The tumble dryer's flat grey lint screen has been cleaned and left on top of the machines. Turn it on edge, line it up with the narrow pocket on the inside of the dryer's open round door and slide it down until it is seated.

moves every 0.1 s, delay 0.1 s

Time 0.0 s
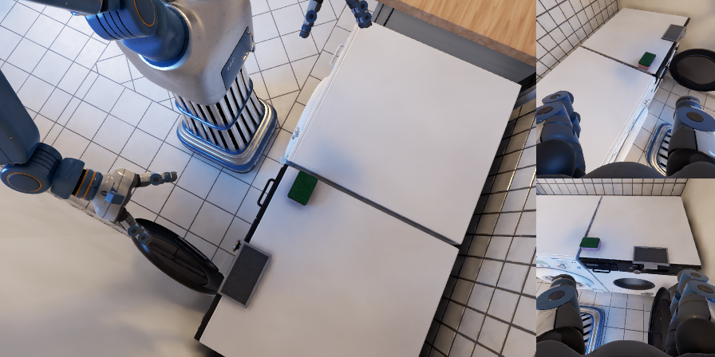C580 R433650262574562474461509408115t500428616i515570617m485570617e402558325 L536645369514560421401507488115t500572616i515429617m485429617e493554447

hold
R501501498503502498500t500505500i500494500m500494500
R503502495507506496500t500511500i500488500m500488500
R506503492511511493500t500511500i500489500m500489500
R508505490515515490500t500510499i500490499m500490499
R508506489517517488500t500510499i500490499m500490499
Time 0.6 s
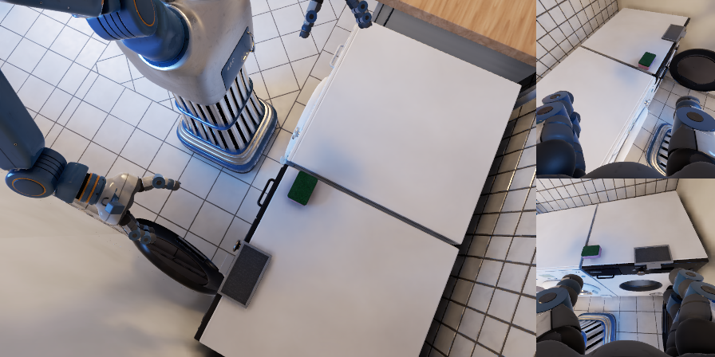C580 R436652259577558472449528418096t500440616i515558618m485558618e403560322 L536645369514560421401507488115t500572616i515429617m485429617e493554447

R508506489518518488500t500506500i500498500m500498500
R508506489518518488500t500505500i500496500m500496500
R508507489517518488500t500502500
R507508489516519489500t500504500i500496500m500496500
R507508489516520489500t500503500i500498500m500498500
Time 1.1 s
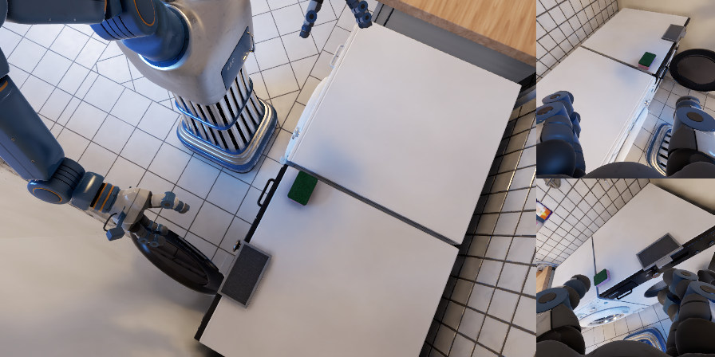C580 R440656253578551463437563454083t500447616i515552618m485552618e404564316 L536645369514560421401507488115t500572616i515429617m485429617e493554447

R506509490517520489500t500510500i500492500m500492500
R506509490517520489500t500501500i500498500m500498500
R506509490516520489500t500505500i500495500m500495500
R506510490516520490500t500497500i500501500m500501500
R506510490516520491500
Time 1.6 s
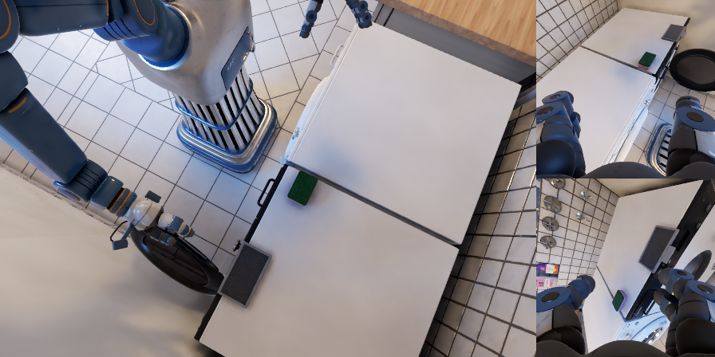C580 R443661247572549450444583502073t500452616i515547618m485547618e406567312 L536645369514560421401507488115t500572616i515429617m485429617e493554447

R505510490516521491500
R504511491516521491500
R505512491516521492500
R505513491517521492500
R505513491517521492500
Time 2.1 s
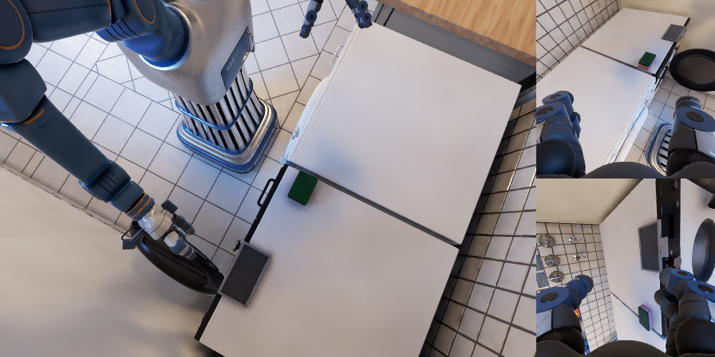C580 R446668242558556440469583547077t500450616i515549618m485549618e409569309 L536645369514560421401507488115t500572616i515429617m485429617e493554447

R504513491517520493500
R504514491518520493500
R504515491518520493500
R504515491518519493500
R504516491519519493500
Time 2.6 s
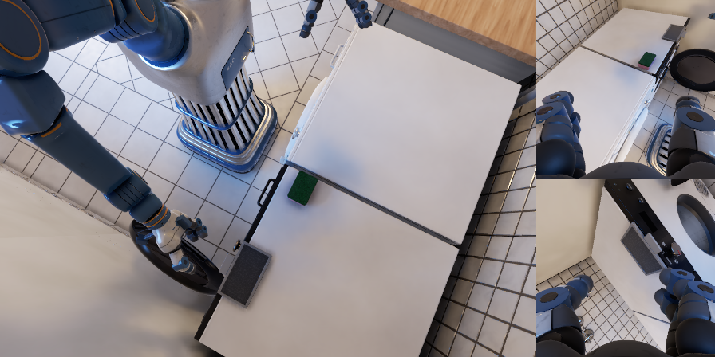C580 R449677236543570443508560580077t500450616i515549618m485549618e412572305 L536645369514560421401507488115t500572616i515429617m485429617e493554447

R504518491520518493500
R505519493520516493500
R504518493518515493500
R504517492517514492500
R504518491518514491500e456543484
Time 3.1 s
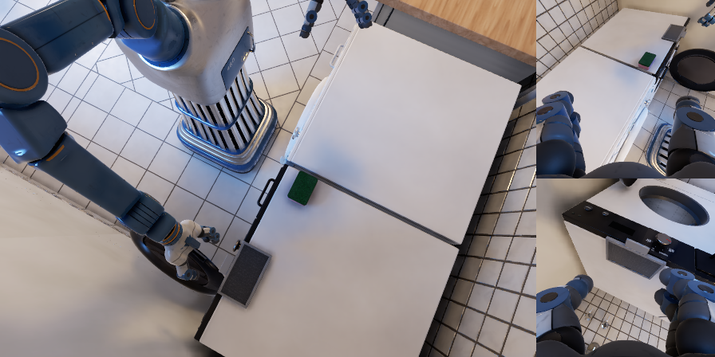C580 R452687232539582457536529589077t500449616i515549618m485549618e400585297 L536645369514560421401507488115t500572616i515429617m485429617e493554447

R505520490519514489500e467546485
R510524492519513487500e476551485
R511527491517512488500e485551486
R512528491513509490500
R512524492507505493500
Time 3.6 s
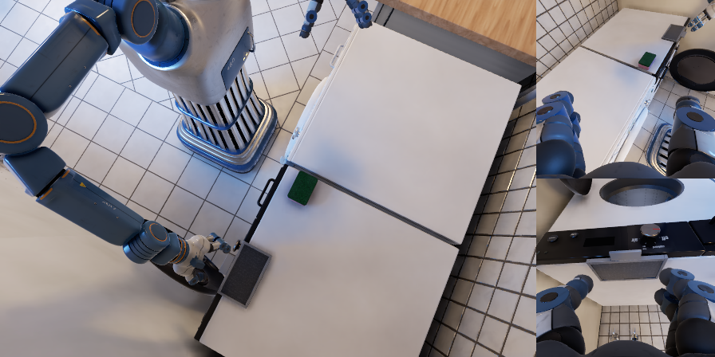C580 R456700227549584475559490580077t500449616i515549618m485549618e388612290 L536645369514560421401507488115t500572616i515429617m485429617e493553447

R510518495
R507510498
R503504499
R500501499
hold
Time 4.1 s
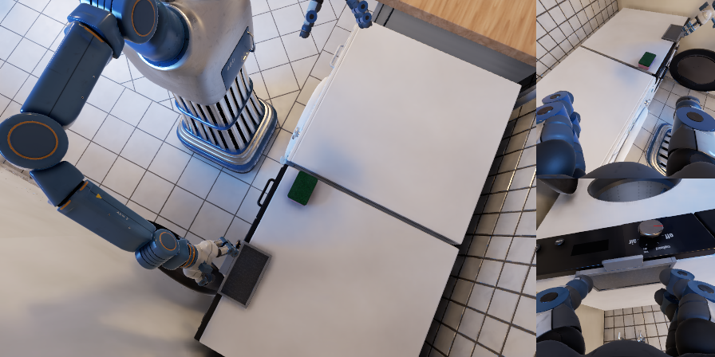C580 R459706225550583475560487579077t500449616i515549618m485549618e390618288 L536645369514560421401507488115t500572616i515429617m485429617e493554447

hold
R501501500
R502505499
R502509498
R503512497
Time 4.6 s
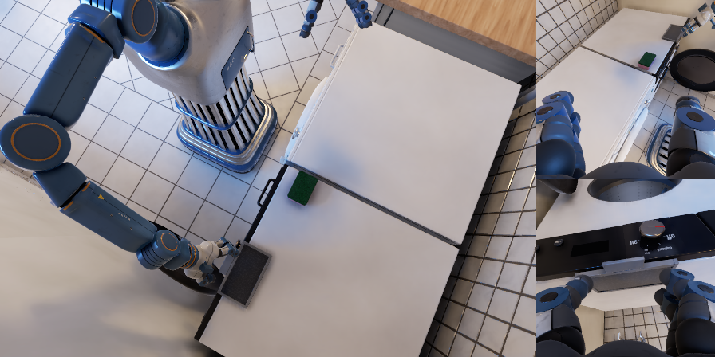C580 R460708225550583475560487579077t500449616i515549618m485549618e391620287 L536645369514560421401507488115t500572616i515429617m485429617e493554447

R504513496
R504512497
R503510497500501501500
R502507498
R502504499
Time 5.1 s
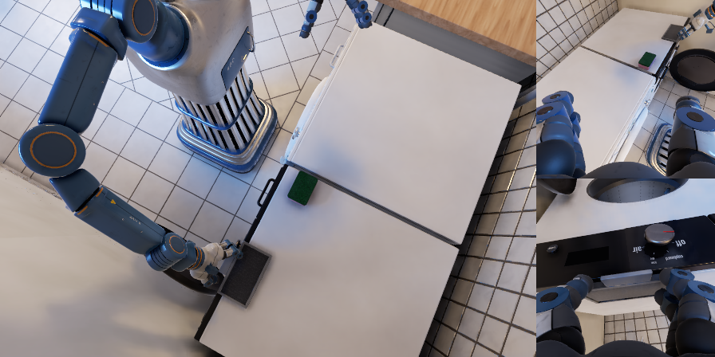C580 R462714223550583475560488579077t500449616i515549618m485549618e395625286 L536645369514560421401507488115t500572616i515429617m485429617e493554447

hold
R500501500
hold
hold
R500499500
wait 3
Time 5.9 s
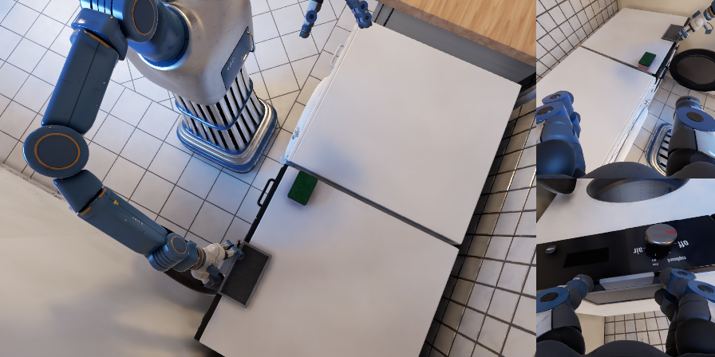C580 R462715223550583475560488579077t500449616i515549618m485549618e395626286 L536645369514560421401507488115t500572616i515429617m485429617e493554447

Rt500505500i500495500m500495500
Rt500511500i500489500m500489500
Rt500511500i500488500m500488500
Rt500512500i500488500m500488500
Rt500507500i500494500m500494500
Rt500505499i500496499m500496499
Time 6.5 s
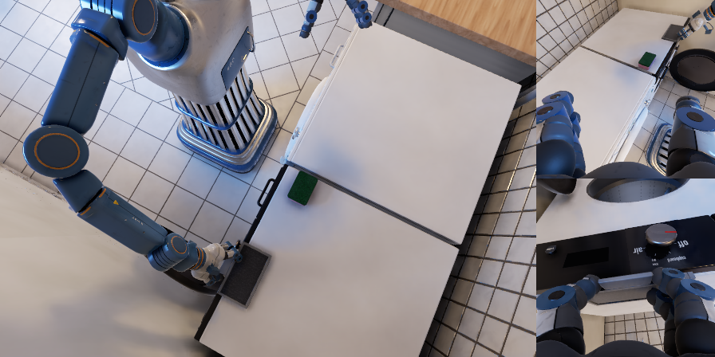C580 R462715223550583475560488579054t500461617i515538618m485536618e395626286 L536645369514560421401507488115t500572616i515429617m485429617e493554447

Rt500511496i500490497m500493497
Rt500517493i500485495m500488496
Rt500516494i499484495m500490497
Rt500516495i499481495m500491498
Ri498479495
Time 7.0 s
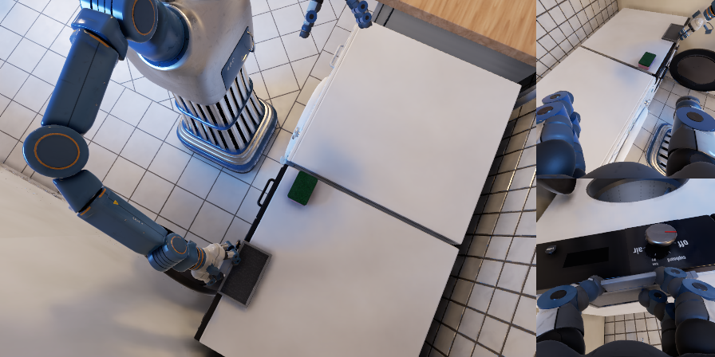C580 R462715223550583475560488579045t500466614i516540617m485525614e395626286 L536645369514560421401507488115t500572616i515429617m485429617e493554447

Ri498478494m500496499
hold
hold
Rm500513504
hold
Rm500514504
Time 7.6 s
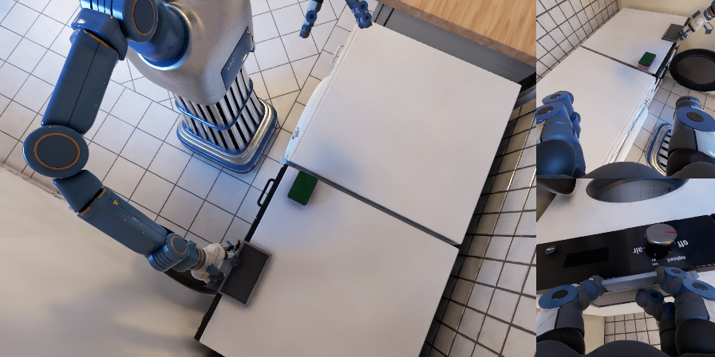C580 R462715223550583475560487579046t500466615i517541618m484529616e395626286 L536645369514560421401507488115t500572616i515429617m485429617e493554447

Rm500514503
Rm500514502
Rm500515501
Rm500514500
Rm500511500
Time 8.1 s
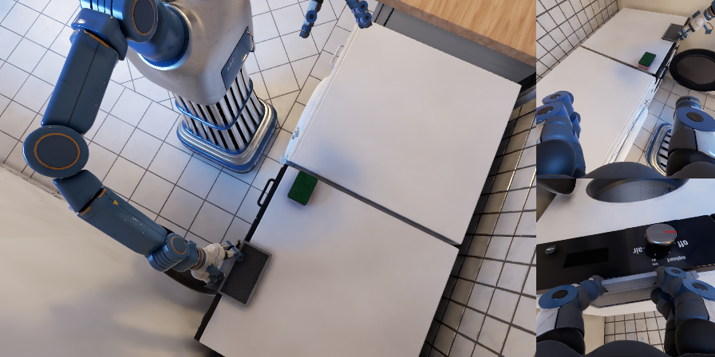C580 R462715223550583475560487579056t500466615i517541618m484548619e395626286 L536645369514560421401507488115t500572616i515429617m485429617e493554447

hold
hold
hold
R497491502
R493481504 L500499500
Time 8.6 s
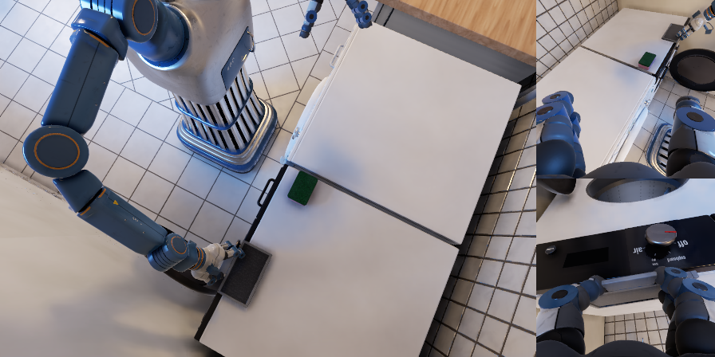C580 R462713223550583475560487579059t500466615i517541618m484555619e394625286 L536645369514560421401507488115t500572616i515429617m485429617e493554447

R488471508499497504500 L499498501
R483466512498493509500 L499498501
R478467515496490515500 L500498501
R475472517496488519500 L500497500
R474478518496487521500 L500497500
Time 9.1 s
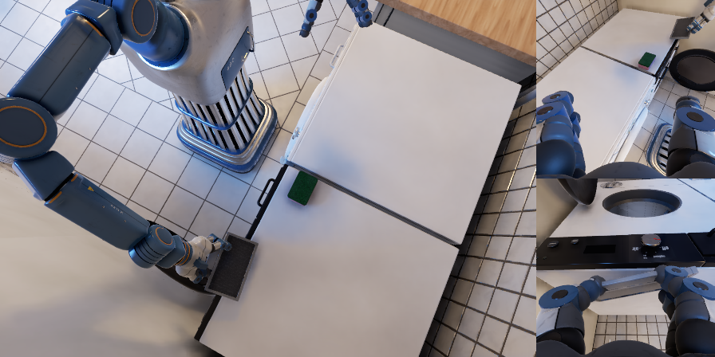C580 R452697230535591477550503587059t500466615i518541617m484555619e393602291 L536644369514560421401507488115t500572616i515429617m485429617e492553448

R473484519495487521500 L500497500
R474489519495487521500 L500496500
R474493519496487521500 L499496500
R474497519496487521500 L500496500
R475501519495487521500 L500496500
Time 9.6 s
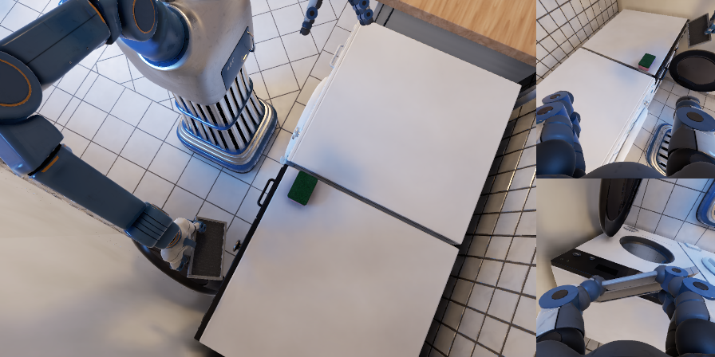C580 R436692241500596472517527595059t500466615i518541617m484555619e401585297 L536642369514560421401507488115t500572616i515429617m485429617e491553449

R476506518495487521500 L500496500
R477511518496487521500 L500496500
R479516517496488521500 L499496500
R481520515495488521500 L499496500
R483524513495487521500e511521486 L500496500
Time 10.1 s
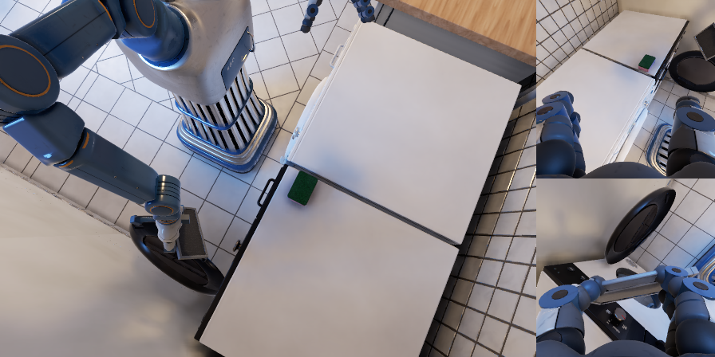C580 R425699250473589462485535592059t500466615i518541617m484555619e410584296 L535641369514560421401507488115t500572616i515429617m485429617e490552450

R486529511495487521500e512531482 L500496500
R489535509495487520500e517541479 L500496500
R493539508495487520500e522548479 L500496500
R497544506495487521500e527558481 L500497500
R500548504495487521500 L500498500
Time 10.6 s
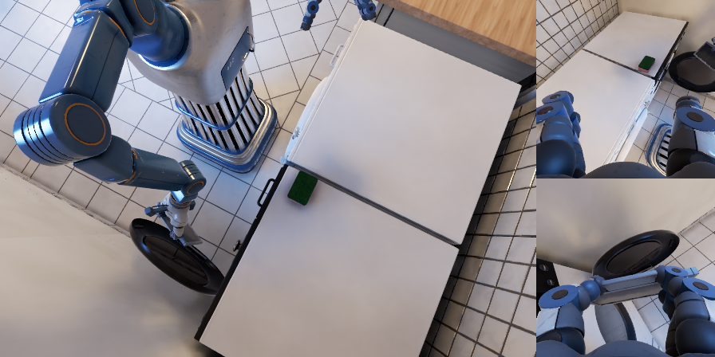C580 R420719255453569445449530581059t500466615i518541617m484555619e420608285 L536639369514560421401507488115t500572616i515429617m485429617e489552451

R503548501496488518500 L500498500
R506544499496490515500 L500498500
R506536498497493512500
R505527498498495509500 L499499501
R502514499
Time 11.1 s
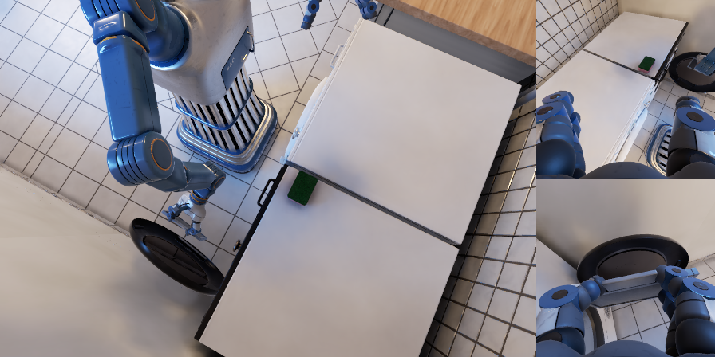C580 R423741254447552433430518569059t500466615i518541617m484555619e434638285 L536638369514560421401507488115t500572616i515429617m485429617e488552452

R500504500500499501500
hold
R500499501
hold
R500502500e499502500 L500502500e500503500
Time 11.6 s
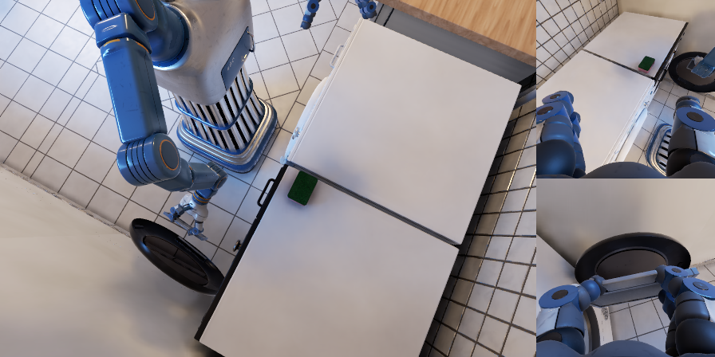C580 R423742254447551432429517568059t500466615i518541617m484555619e434639285 L536638369514560421401507488115t500572616i515429617m485429617e488552452

R500506500e499507500 L500506500e500507500
R500511500e499512500 L500511500e500512500
R500515500e500516500 L500515500e499516500
R499519500e500520500 L500520500e500520500
R499523500e500523500 L499523500e501522499
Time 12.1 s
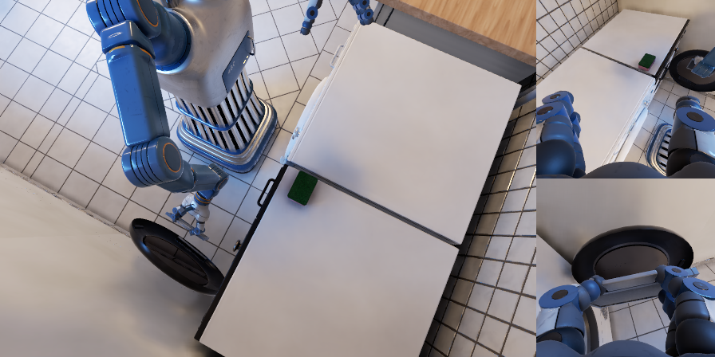C580 R423750254447552432429517568059t500466615i518541617m484555619e434646285 L536645369514560421401507488115t500572616i515429617m485429617e489559452

R500526500e501527501 L499527501e503522497
R500523500e501524501 L500524500e502521498
R500520500e500520500 L500520500e500520500
R500519501e500520500 L500518501e499520501
R500520501e500520500 L500519501e500520501
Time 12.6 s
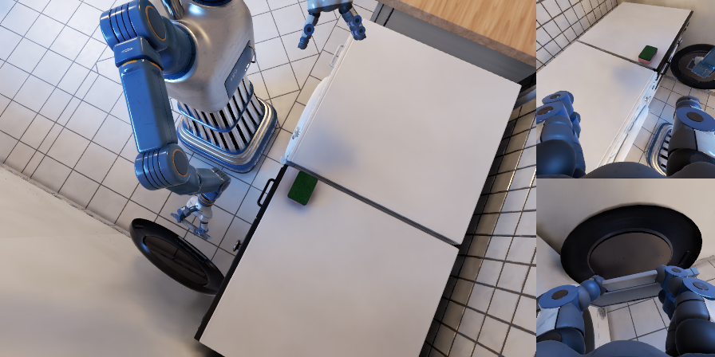C580 R423762254447552432429517568059t500466615i518541617m484555619e434659285 L536658369514560421401507488115t500572616i515429617m485429617e489571451

R500519500e500519500 L500519500e500520501
R500519500e500520500 L500520500e500520500
R500519500e500520500 L499519500e499520500
R500520500e500521500 L499520500e500520500
R500519500e500520500 L500520500e500520500
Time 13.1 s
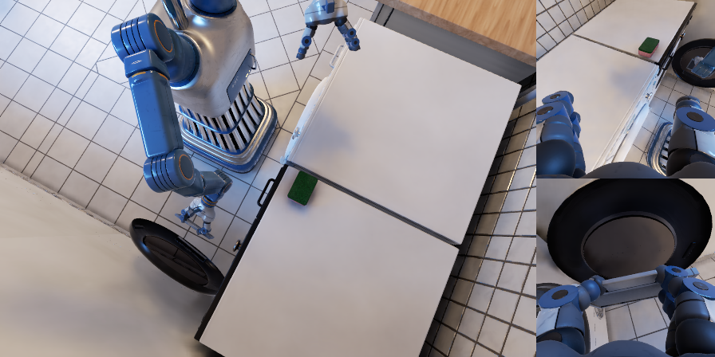C580 R423774254447552432429517568059t500466615i518541617m484555619e434670285 L536669369514560421401507488115t500572616i515429617m485429617e489582451

R500520500e500520500 L500520500e500520500
R500519500e500520500 L500519500e499520500
R500519500e500520500 L500520501e500520500
R500520500e500521500 L500520500e500520500
R500520500e500521500 L500520500e500520500
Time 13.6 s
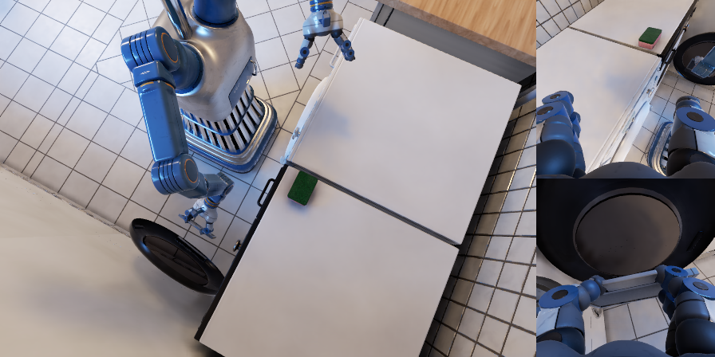C580 R423785254447551432429517568059t500466615i518541617m484555619e434682285 L536681369514560421401507488115t500572616i515429617m485429617e489593451

R499520501e500520500 L499520500e500520501
R499519501e500519500 L499519501e499520501
R500520500e500521500 L500520501e500520500
R500519500e500520500 L500519500e500520500
R500519500e500519500 L500519500e500520500
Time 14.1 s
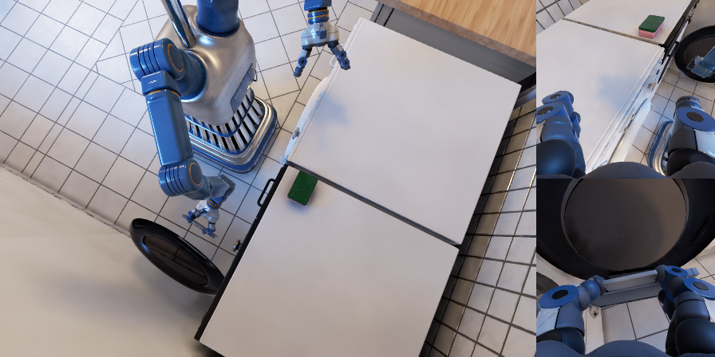C580 R423796254447552432429517568059t500466615i518541617m484555619e434693285 L536692369514560421401507488115t500572616i515429617m485429617e489604451

R500519500e500520500 L500519500e500520500
R500518500e500518500 L500518500e499520501
R500514500e500515499 L500514500e496519503
R500509500e500510499 L499509500e497514503
L499505500e499506501
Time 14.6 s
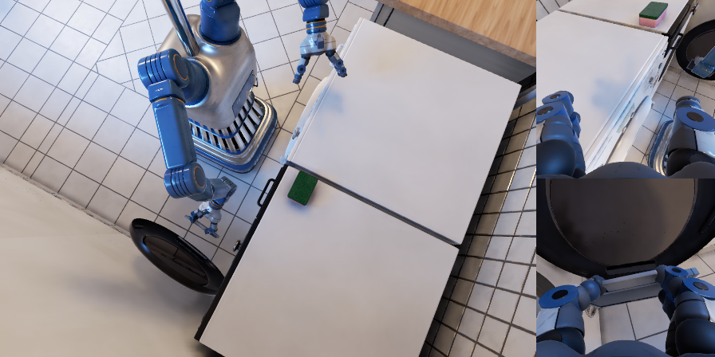C580 R423805254447552432429517568059t500466615i518541617m484555619e434701285 L536700369514560421401507488115t500572616i515429617m485429617e488615452

R500501500
hold
L500500501
hold
hold
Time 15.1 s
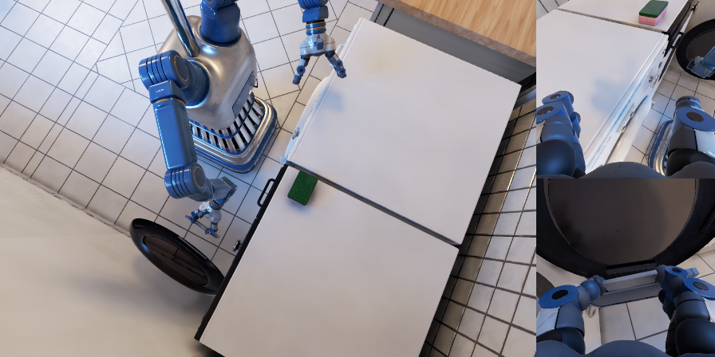C580 R423805254447552432429517568059t500466615i518541617m484555619e434702285 L536701369514560421401507488115t500572616i515429617m485429617e488615452

R495500495
R488500486499501500500
R482501477
R478502472499501500500
R477503470498502500500
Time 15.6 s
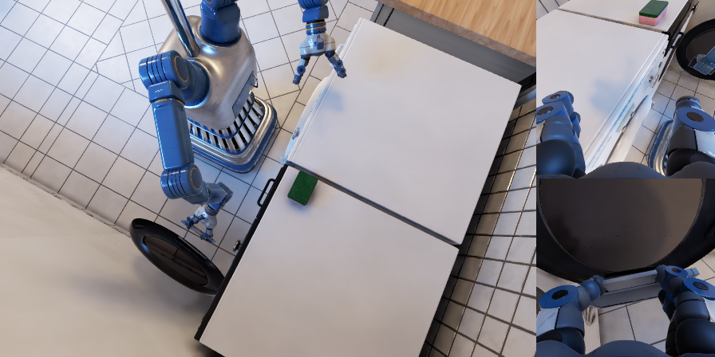C580 R416805245446551432430518569059t500466615i518541617m484555619e430702284 L536701369514560421401507488115t500572616i515429617m485429617e488615452

R476506470498502500500
R478508472498502500500
R480510475498502500500
R485512481
R489512487
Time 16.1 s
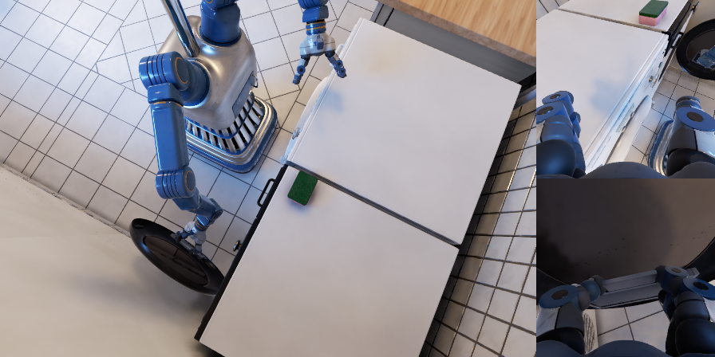C580 R404811231444548433433520571059t500466615i518541617m484555619e424710285 L536701369514560421401507488115t500572616i515429617m485429617e488615452

R494510492
R497506497
R499503499
hold
hold
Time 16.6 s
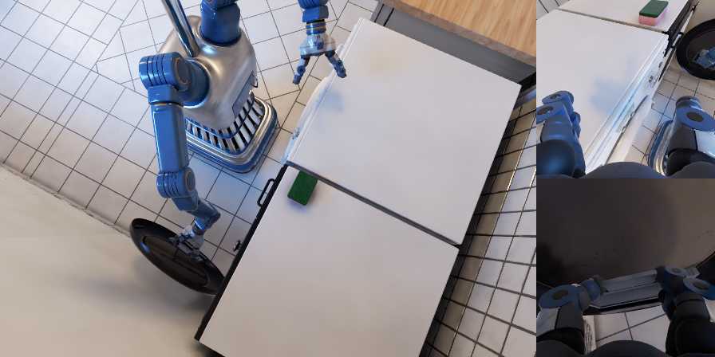C580 R402814228444548433433520571059t500466615i518541617m484555619e423714286 L536701369514560421401507488115t500572616i515429617m485429617e488615452

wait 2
R500500500
R500503500
R501505500
R501505501500501500500
R501505501
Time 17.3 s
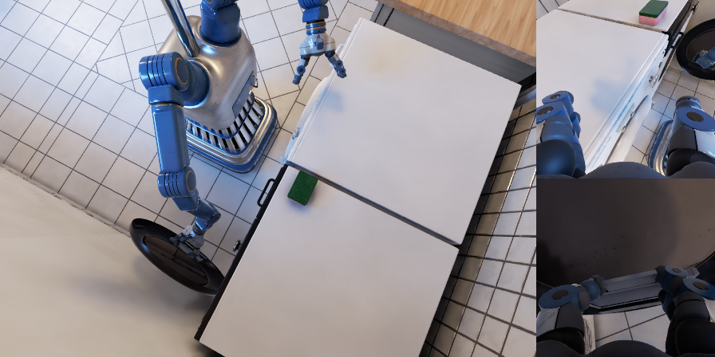C580 R403816229443548433433520571059t500466615i518541617m484555619e423716286 L536701369514560421401507488115t500572616i515429617m485429617e488615452

R500505500
R500505500
R500505500
R500505500
R500506500
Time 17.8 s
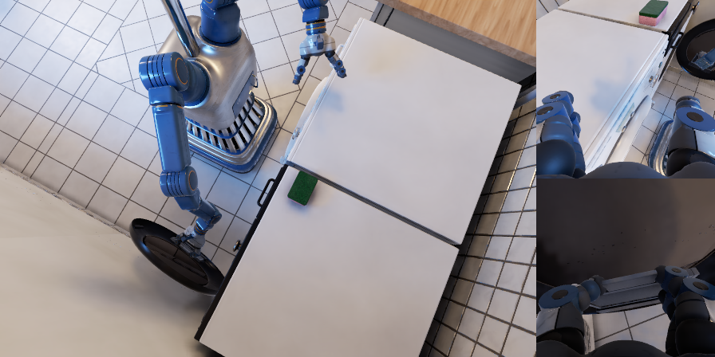C580 R403819229443548433433520572059t500466615i518541617m484555619e423719287 L536701369514560421401507488115t500572616i515429617m485429617e488615452

R500506500
R500505500
R500505500
R500505500500500499500
R499505500
